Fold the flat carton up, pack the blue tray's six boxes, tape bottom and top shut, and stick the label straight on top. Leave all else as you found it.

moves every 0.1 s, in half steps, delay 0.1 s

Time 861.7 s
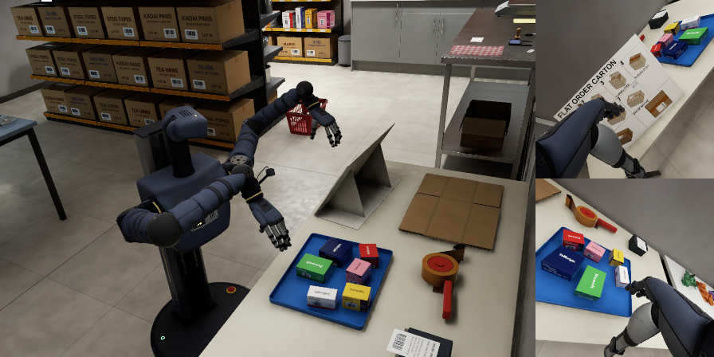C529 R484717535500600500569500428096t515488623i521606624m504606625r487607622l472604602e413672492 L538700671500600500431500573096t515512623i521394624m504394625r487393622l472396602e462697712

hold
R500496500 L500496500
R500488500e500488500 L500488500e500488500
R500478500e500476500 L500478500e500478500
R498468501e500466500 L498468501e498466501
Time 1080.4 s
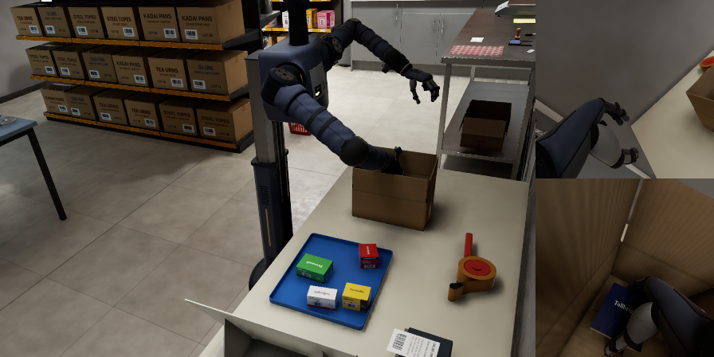C529 R614747617500596529588514454090t516490624i521595625m504596625r487596622l472603603e550658558 L643668681525594478429534562050t515486625i524421625m506421625r490460566l479461560e586614781

hold
Rt499502501i500501500l500499501
Rl500498501
Rt499503501l500497502
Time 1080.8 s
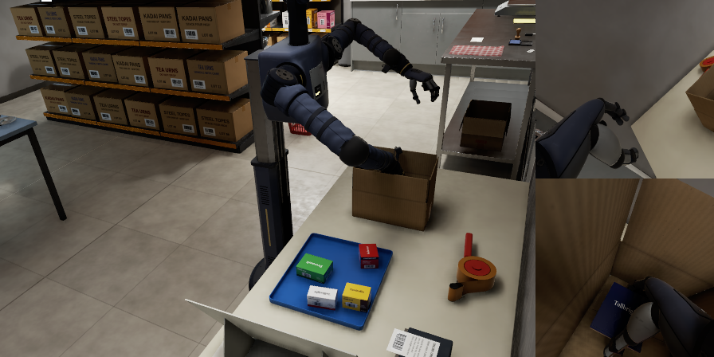C529 R614747617500596530587514454095t516488623i521598625m504599625r487598622l472602604e550658558 L643668681525594478429534562050t515486625i524421625m506421625r490460566l479461560e586614781

R500484500t499504501
R502448499e507468483
R502416499i500501500m500501500r500501500e507448472
R501406502i500503500m500504500r500503500l500501500e507444472
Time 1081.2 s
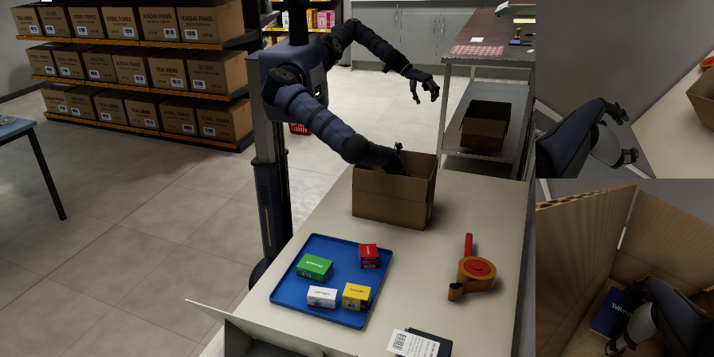C529 R614738617501596529587514454091t515492624i521598625m504599625r487599622l472600605e551652555 L643669681525594478429534562050t515486625i524421625m506421625r490460566l479461560e586614781

R496402501i500503500m500503500r500503500e503444473
R494392502e503436473
R492382501r500501499e501430474
R489374500501500502500l500502499e497426474
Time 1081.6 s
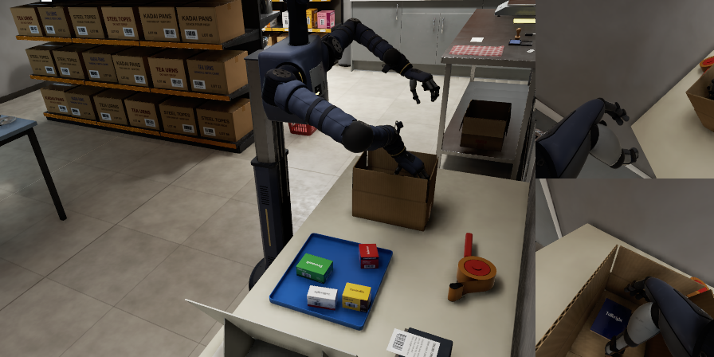C529 R613714617501596529587514453094t515492624i521601625m504602625r487601622l472599605e551638549 L643668681525594478429534562050t515486625i524421625m506421625r490460566l479461560e586614781

R487372498r500501500e493424475
R485372501e493424479
R485392482498498501500e480430475
R485436440494498502500e453452459
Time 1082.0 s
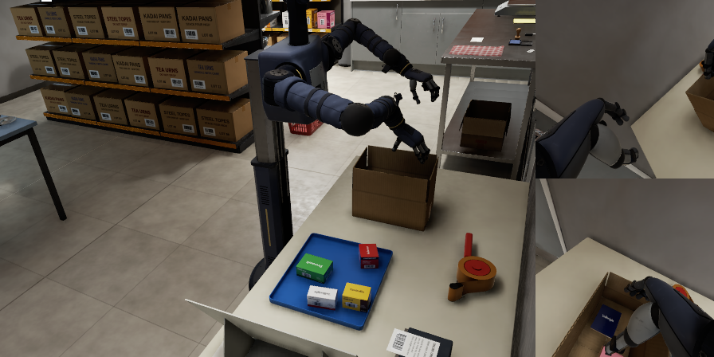C529 R610690617501596529587514454094t515492624i521601625m504602625r487602622l472601604e550626545 L643669681525594478429534562050t515486625i524421625m506421625r490460566l479461560e586614781

R482478402492498503500e433470450
R481510383490496502500
R481524377490496502500
R481530377490496502500
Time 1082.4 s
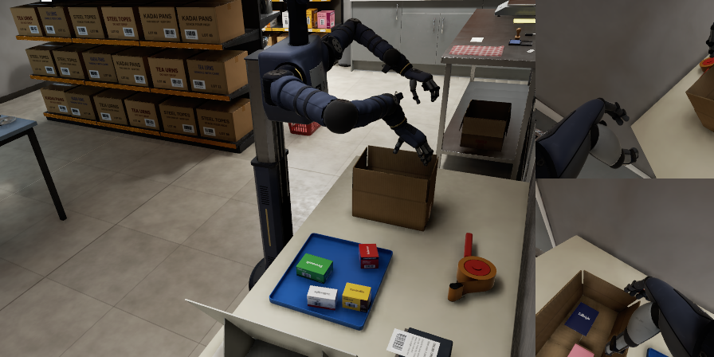C529 R606688592499597522588511455094t515492624i521601625m504602625r487602622l472601604e532619533 L643668681525594478429534562050t515486625i524421625m506421625r490460566l479461560e586614781

R478530380490496502500e418498466
R474532382488496502500e422494473
R470532381487498500500e425504480
R462536384489498500500e424506483
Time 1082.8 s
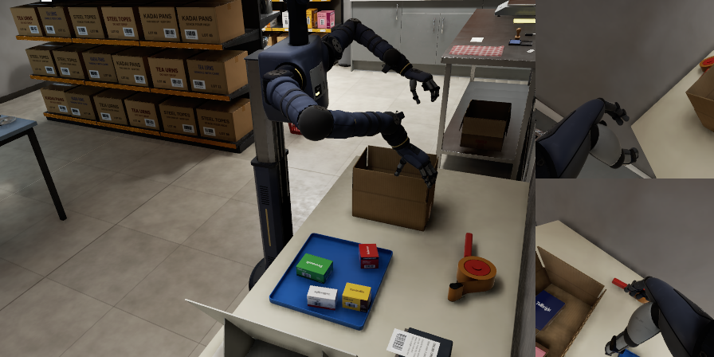C529 R601695566498599514590508456094t515492624i521601625m504602625r487602622l472601604e515620527 L643668681525594478429534562050t515486625i524421625m506421625r490460566l479461560e586614781

R451542388490496502500
R445544395488496502500
R439546401488496502500
R432550406490498502500
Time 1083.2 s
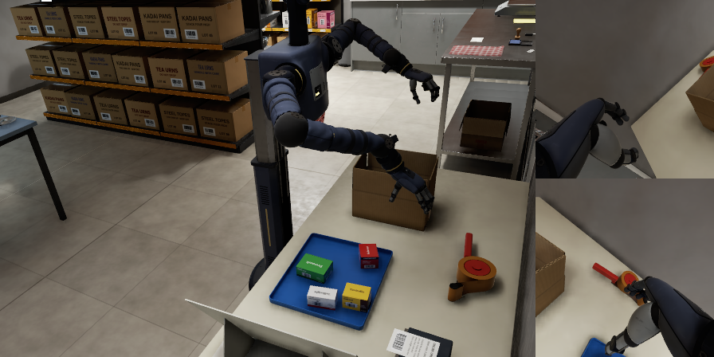C529 R589704542496600506591506458094t515492624i521601625m504602625r487602622l472601604e499622525 L643668681525594478429534562050t515486625i524421625m506421625r490460566l479461560e586614781

R427552410489498500500e435506502
R423554415489496500500
R419554419490496502500
R414556422490498502500
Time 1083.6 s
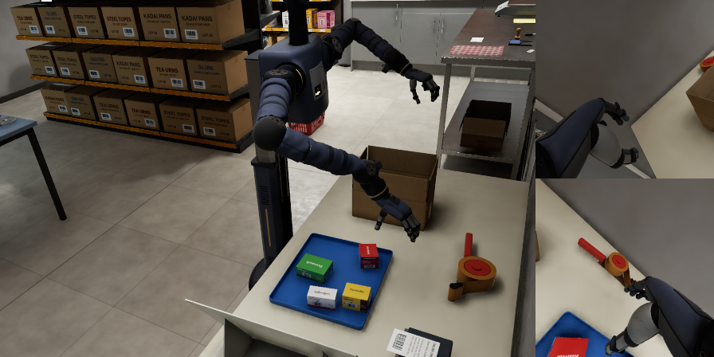C529 R573716523495600498592503461094t515492624i521601625m504602625r487602622l472601604e485624526 L643668681525594478429534562050t515486625i524421625m506421625r490460566l479461560e586614781

R413556425490498502500
R412556428490498502500
R414556427490496502500
R413556425489496500500
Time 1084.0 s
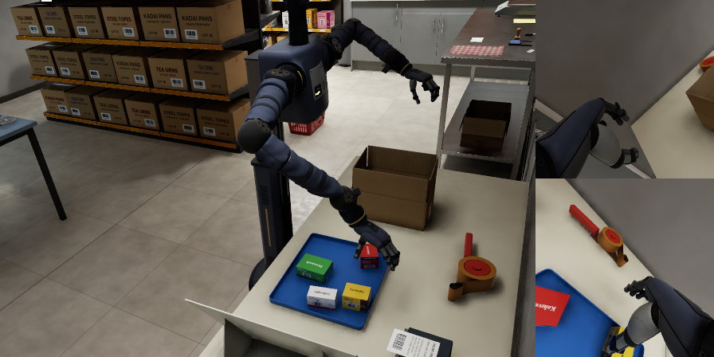C529 R554728506495599491593502462094t515492624i521601625m504602625r487602622l472601604e476626528 L643668681525594478429534562050t515486625i524421625m506421625r490460566l479461560e586614781

R429546440492498501500
R462524471
R493504492
hold
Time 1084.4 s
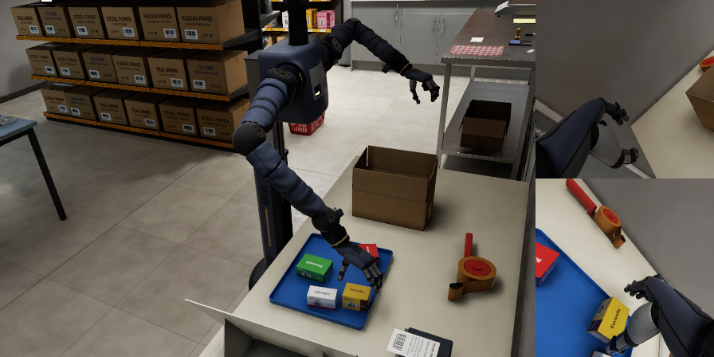C529 R545734498495599487593500463094t515492624i521601625m504602625r487602622l472601604e474627528 L643668681525594478429534562050t515486625i524421625m506421625r490460566l479461560e586614781

hold
hold
R499522498t500502500i500498500m500498500r500498500l500499501
R499542496499502498500t500505501
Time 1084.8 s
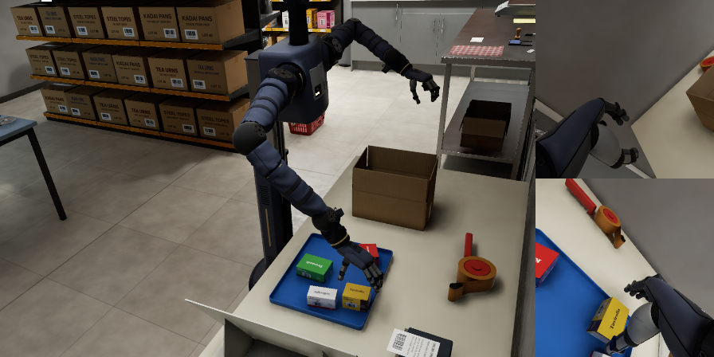C529 R545735498494599487593500463094t515492624i521601625m504602625r487602622l472601604e474627528 L643668681525594478429534562050t515486625i524421625m506421625r490460566l479461560e586614781

R499552498500504500500t500501500i500499500
R497548499
R499528498
R497510499
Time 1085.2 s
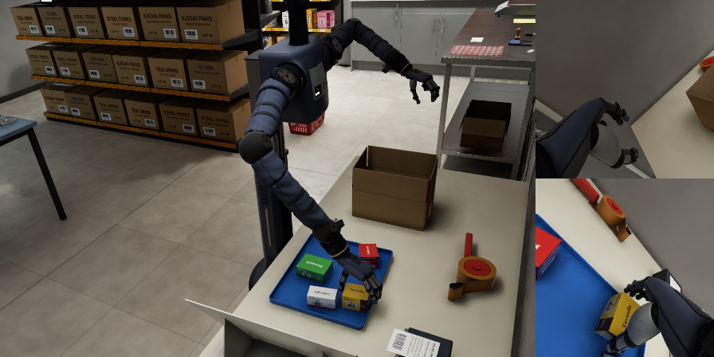C529 R544746497494599487592501462090t515494624i521600625m504600625r487601622l472600605e478635529 L643669681525594478429534562050t515486625i524421625m506421625r490460566l479461560e586614781

hold
hold
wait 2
Rt500505500i500495500m500494500r500496500l500499501
hold
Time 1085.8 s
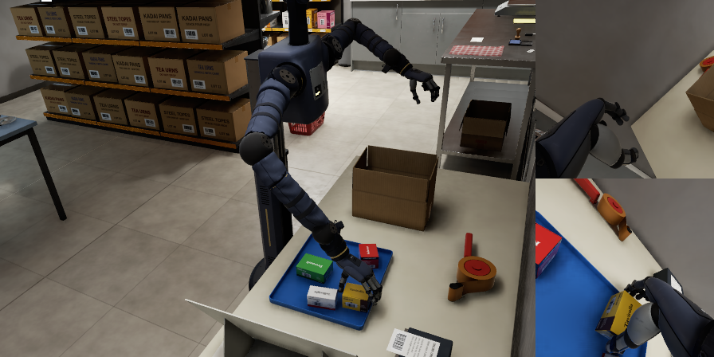C529 R544746497494599487592500462087t515495624i521598626m504598625r487599622l472600605e477635529 L643669681525594478429534562050t515486625i524421625m506421625r490460566l479461560e586614781

Rt500505500i500496500m500494500r500496500l500497501
Rt500505500i500496500m500494500r500496500l500495502
Rt500505500i500496500m500495500r500496500l500495502
Rt500505500i500496500m500495500r500496500l500494502
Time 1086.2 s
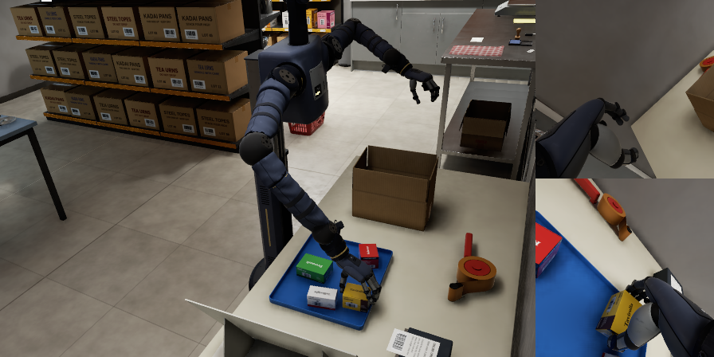C529 R544746497494599487592500462074t515502624i521592626m504590625r487594622l473591608e477635529 L643668681525594478429534562050t515486625i524421625m506421625r490460566l479461560e586614781

Rt500499500i500496500m500500501r500495500l499495501
Rt500499500i500496500r500495500l499497500
Ri500501500r500495500l499505499
Rt500513500i500497500m500497499r500496500
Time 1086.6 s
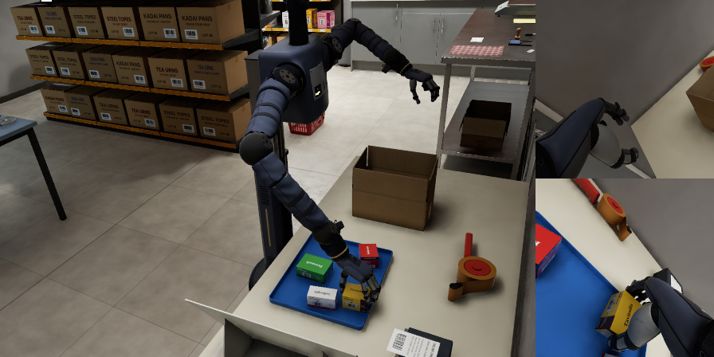C529 R544745497494599487592500462074t516500624i521589626m504590626r487588622l473585610e477635529 L643668681525594478429534562050t515486625i524421625m506421625r490460566l479461560e586614781

Rt500523500i500491500m500494499r500498500l500505499
Rt501531498i500486500m500492499r501496500
Rt500529498
Rt500529497i499484499m500491499l500499500
Rt500528497r500495500
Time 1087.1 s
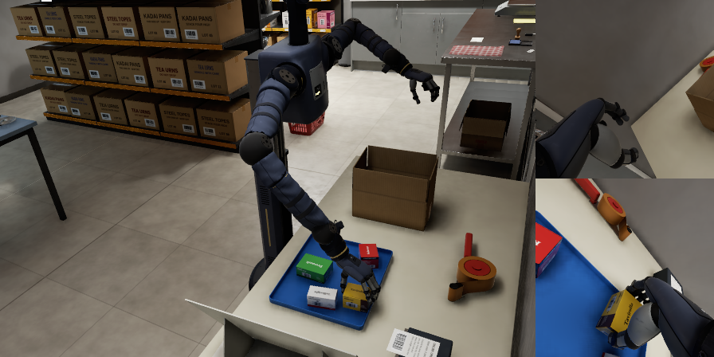C529 R544746497494599487592501462068t516505625i521588625m504588625r487588622l473588609e477635529 L643668681525594478429534562050t515486625i524421625m506421625r490460566l479461560e586614781

Rl500499500
Rl500499500
R502476499
R502436499
R503404501499502498500l500499500
R501390508
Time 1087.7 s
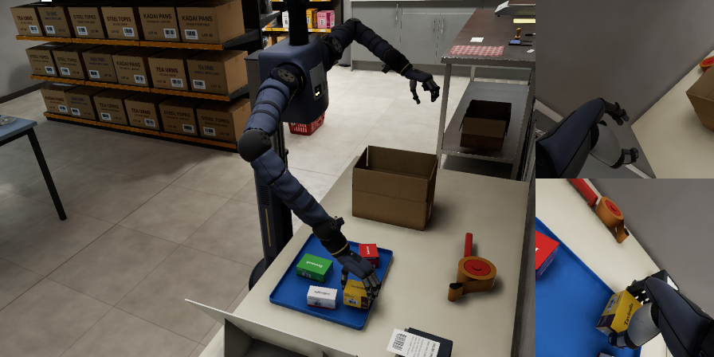C529 R545737497494599487592500461068t516505625i520588625m504588625r487588622l473587609e473627529 L643669681525594478429534562050t515486625i524421625m506421625r490460566l479461560e586614781

R502386512
R505382515
R511380519
R517382530
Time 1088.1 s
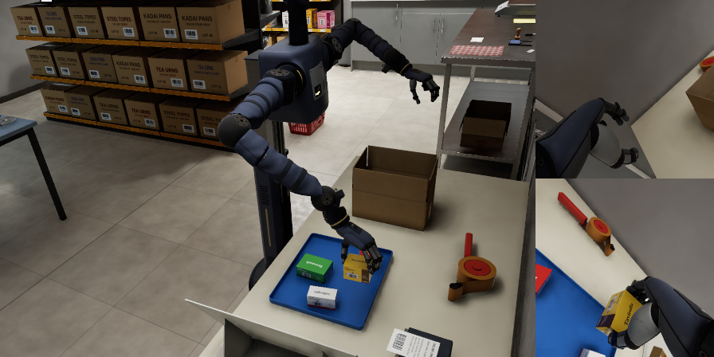C529 R545711500495599487592499461068t516505625i520588625m504588625r487588622l473586609e459621534 L643668681525594478429534562050t515486625i524421625m506421625r490460566l479461560e586614781

R528392547501502502500
R540408569
R548432587500502500500
R557462598500502500500
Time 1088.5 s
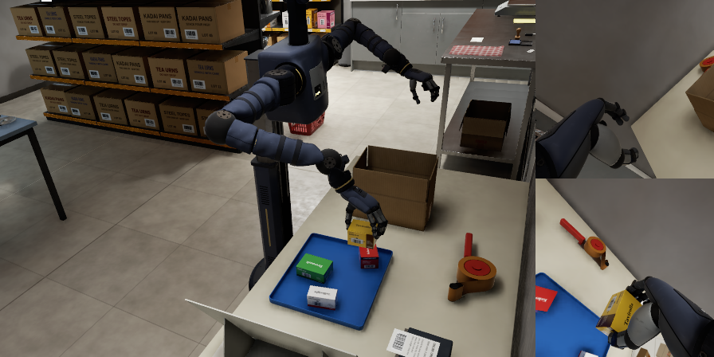C529 R552690512494599487592500460068t516505625i520588625m504588625r487588622l473586609e456620535 L643668681525594478429534562050t515486625i524421625m506421625r490460566l479461560e586614781

R561484603500504500500
R563494605t499528497i500485499m501491499l500499500
R571498602
R579500595502502499500
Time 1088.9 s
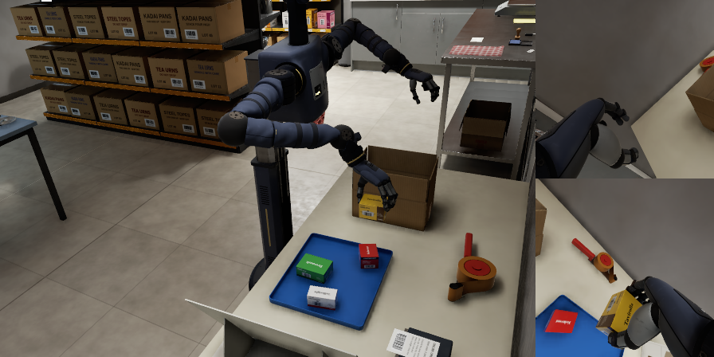C529 R565686534494599487591500458068t516505625i521588625m504588625r487588622l473586609e472621528 L643668681525594478429534562050t515486625i524421625m506421625r490460566l479461560e586614781

R583500595e637504474
R584498602500502500500
R574498611
R561500621500502500500
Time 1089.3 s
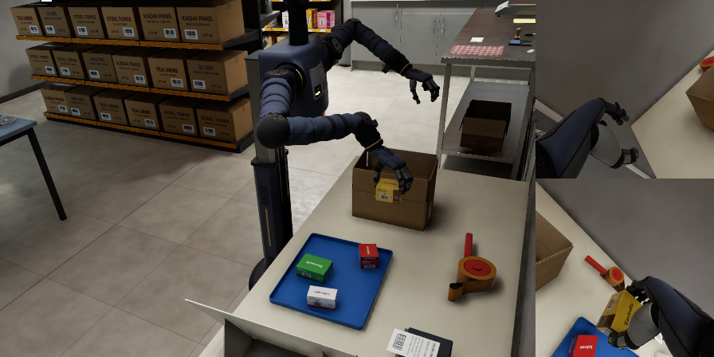C529 R582686556494599487590500457068t516505625i521588625m504588625r487588622l473586609e503623525 L643668681525594478429534562050t515486625i524421625m506421625r490460566l479461560e586614781

R547500623e644514529
R534498624500502500500e638508539
R531498621500502500500e635506555
R542500617500502500500e630504566
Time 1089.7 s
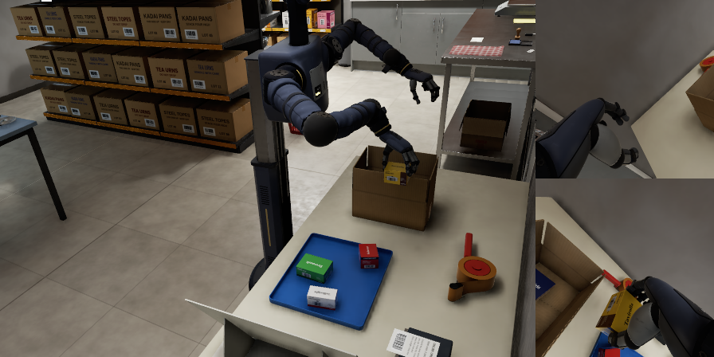C529 R592686583494599488589500455068t516505625i521588625m504588625r487588622l473586609e533625534 L643668681525594478429534562050t515486625i524421625m506421625r490460566l479461560e586614781

R553500611500502500500e622508579
R559498610500502500500e610514588
R545500590500502500500t499528497i500485500l500499500e583510576
R521500548
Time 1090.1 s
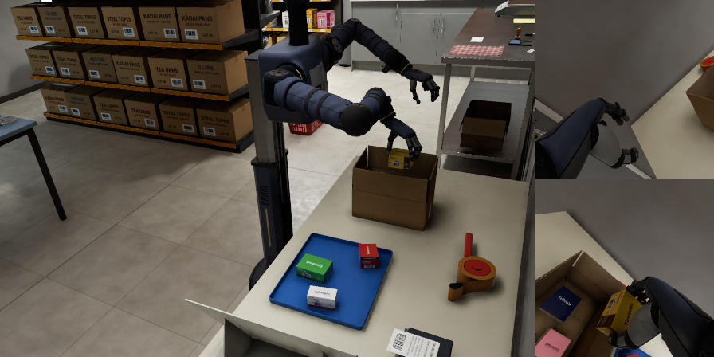C529 R603686607493599487588500453068t516505625i521588625m504588625r487588622l473586609e556627551 L644669681525594478429534562050t515486625i524421625m506421625r490460566l479461560e586614781

hold
R499498496502500499500
hold
R499500498
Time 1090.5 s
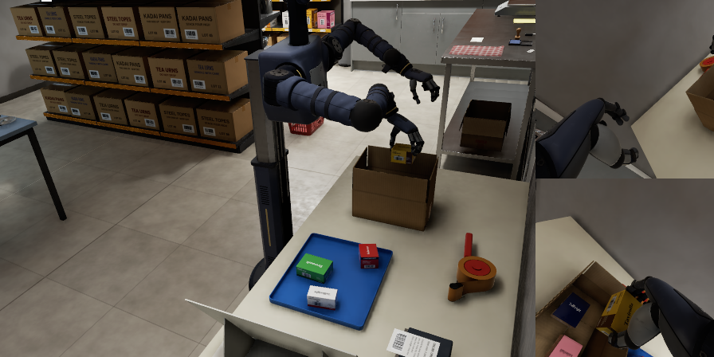C529 R604686610493599488588500453068t516505625i521588625m504588625r487588622l473585609e558627552 L643668681525594478429534562050t515486625i524421625m506421625r490460566l479461560e586614781

hold
R500504500
R501538491
R503578480500498500500
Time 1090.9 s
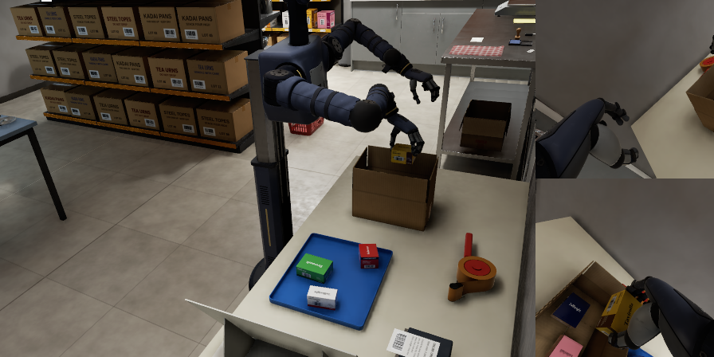C529 R605688610494599488588500453068t515505625i521588625m504588625r487588622l473585609e557629552 L643669681525594478429534562050t515486625i524421625m506421625r490460566l479461560e586614781

R506596475e485542493
R504596477500496500500
R504594482
R503592486
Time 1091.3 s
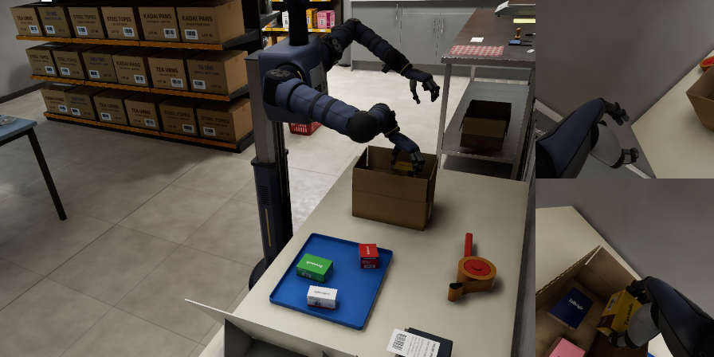C529 R606708605493599488589501455068t515505625i521588625m504588625r487588622l472585609e554639551 L643668681525594478429534562050t515486625i524421625m506421625r490460566l479461560e586614781

R504588488e493542509
R502586489e494540513
R501580491e495540515
R499572496e495538517
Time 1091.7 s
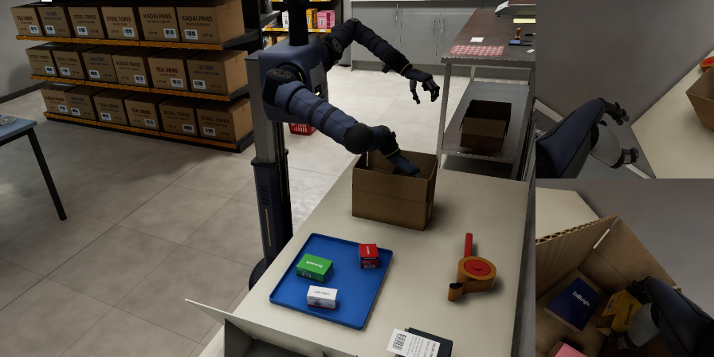C529 R606728602493599487589501455068t515505625i521588625m504588625r487588622l472585609e552648554 L643668681525594478429534562050t515486625i524421625m506421625r490460566l479461560e586614781

R500564500e496536518
R500560500e496532518
R500546500e498524513
R500530500e499516509
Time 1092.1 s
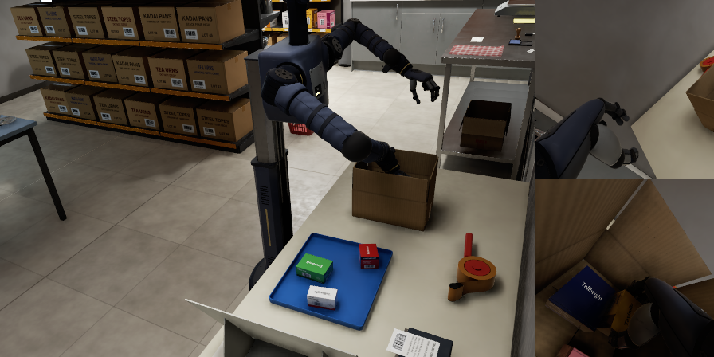C529 R606742602493599488589501455068t515505625i521588625m504588625r487588622l472585609e552655558 L643668681525594478429534562050t515486625i524421625m506421625r490460566l479461560e586614781

R498514501
hold
R500500500
hold
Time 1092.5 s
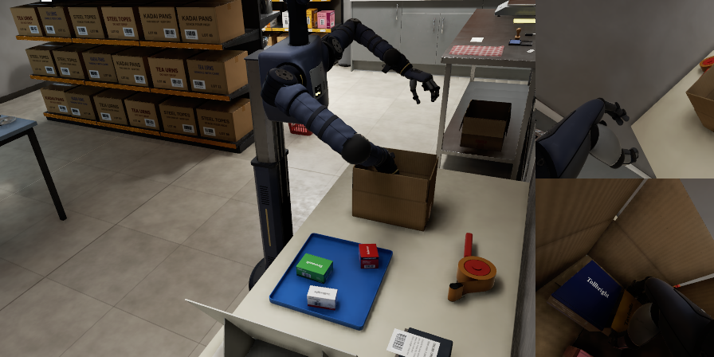C529 R606745602493599488589500455068t515505625i521588625m504588625r487588622l472585609e552656558 L643668681525594478429534562050t515486625i524421625m506421625r490460566l479461560e586614781

Rt500523498i500488500m500493500r501496500l500499500
Rt500509500i500495500m500497500r500498500
Rt500499500i500501500m500501500r500501500l500501500
Rt500498500i500502500m500502500r500502500l500502500
Rt500498500i500503500m500503500r500503500l500504500
Rt500497500i500504500m500504500r500504500l501502500
Rt500495500i500505500m500506500r500506500l500510497
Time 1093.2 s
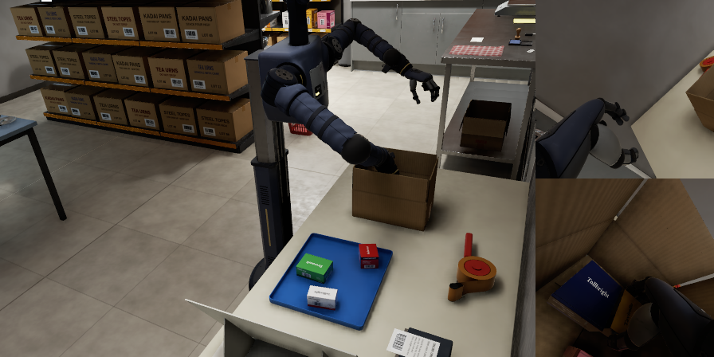C529 R606745602493599488589500455077t516500624i521592625m504592625r487592622l472588609e552656558 L643668681525594478429534562050t515486625i524421625m506421625r490460566l479461560e586614781

Rt500497500m500504500r500505500
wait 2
Ri500501500
hold
R500496500
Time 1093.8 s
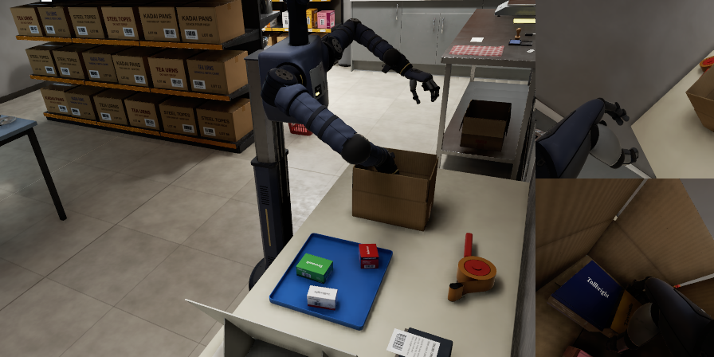C529 R606745602493599488589500455084t516497624i521596625m504596625r487597622l472597606e552656558 L643669681525594478429534562050t515486625i524421625m506421625r490460566l479461560e586614781

R500466500
R500432500
R499416498e504454475
R498412501e506448476
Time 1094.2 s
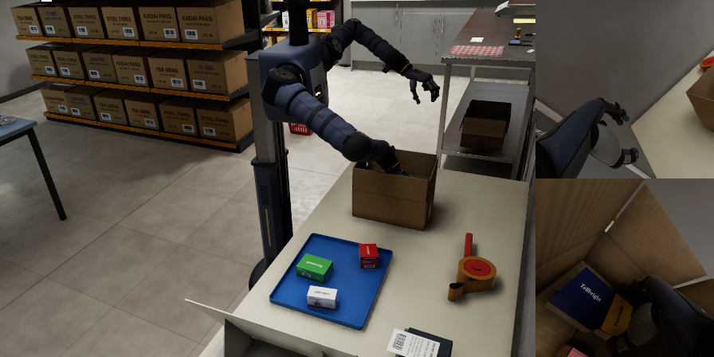C529 R606733602494599488589500455084t516497624i521596625m504596625r487597622l472597606e552650555 L643668681525594478429534562050t515486625i524421625m506421625r490460566l479461560e586614781

R498404505e508446480
R497396510e507448483
R497388514e510442486
R495382515e512438491
